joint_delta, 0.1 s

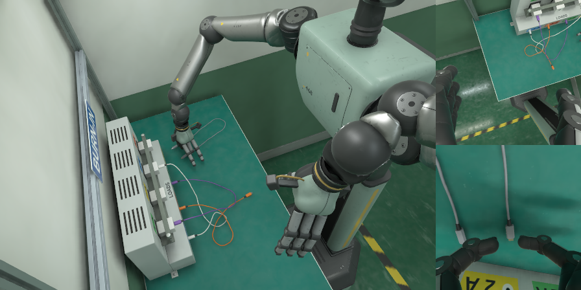R joints 72 57 -114 83 -42 -6 5, 504 -407 33, 12 5 -99, -36 93 0, 22, tips 0 -21 128, 23 102 129, 0 19 130, -23 103 129. L joints 10 120 30 141 -65 36 -127, 379 269 546, 32 -17 -93, -36 -93 5, 126, tips 0 76 145, 23 -74 147, 0 -74 147, -23 -74 147. Torso joints 890. Base. Camera 555 506 1110, -15 -63 -76, -94 33 -10

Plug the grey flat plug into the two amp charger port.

R496496500495503501497499t500499500i500500500m500500500r500500500 L499500500500500500500500 B500500500
